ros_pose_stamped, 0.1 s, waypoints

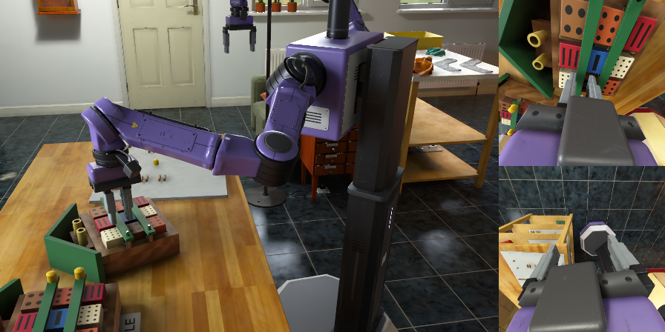R 529 -244 278, 0 0 -100, -62 -79 0, 94. L 251 676 98, -5 3 -100, -47 -88 0, 23. Base. Camera -406 1239 596, 47 -78 -42, -86 -52 0
right_pose: {position: {x: 0.5291, y: -0.2442, z: 0.2780}, orientation: {x: -0.945, y: 0.327, z: 0.001, w: 0.001}}
right_gripper: {position: 0.0940}
left_pose: {position: {x: 0.2511, y: 0.6763, z: 0.0978}, orientation: {x: -0.970, y: 0.240, z: 0.028, w: 0.009}}
left_gripper: {position: 0.0233}
base: {forward: 0.0000, left: 0.0000, turn_left: 0.000}

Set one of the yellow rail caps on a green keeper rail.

right_pose: {position: {x: 0.5290, y: -0.2445, z: 0.2779}, orientation: {x: -0.945, y: 0.327, z: 0.001, w: 0.001}}
left_pose: {position: {x: 0.2622, y: 0.6345, z: 0.1162}, orientation: {x: -0.970, y: 0.243, z: 0.027, w: 0.008}}
base: {forward: 0.0000, left: 0.0000, turn_left: 0.001}
